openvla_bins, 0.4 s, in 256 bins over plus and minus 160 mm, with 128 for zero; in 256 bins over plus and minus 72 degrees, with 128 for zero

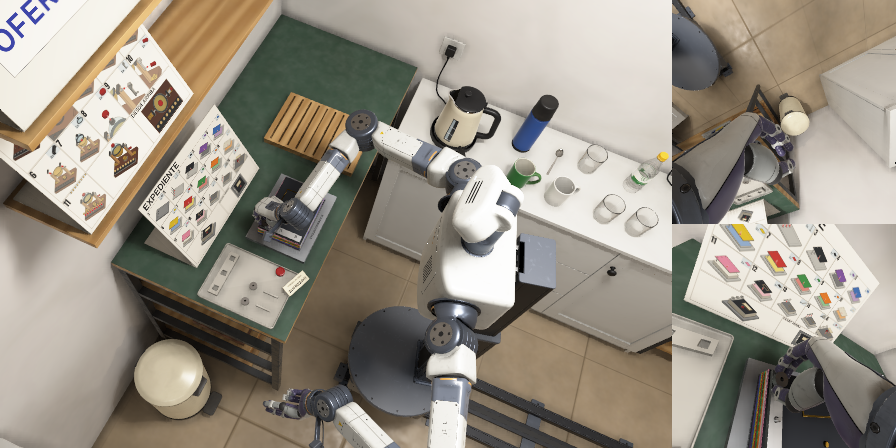R -222 -3 1797, -12 42 90, -75 -63 19, 16, tips 15 31 124, 24 62 125, 6 62 125, -10 43 56, -22 42 51. L -172 473 1481, -96 -7 28, -21 -48 -85, 10, tips 15 -34 124, 24 -59 125, 7 -60 125, -10 -40 66, -21 -39 59. Camera 1703, 10 -45 -89

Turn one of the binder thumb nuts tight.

128 128 128 120 166 202 4 128 127 129 128 128 129 128 128 128 128 128 128 128 128 128 128 128 128 128 128 128 26 128 128 128 128 128 128 128 128 128 128 128 128 128 128 128
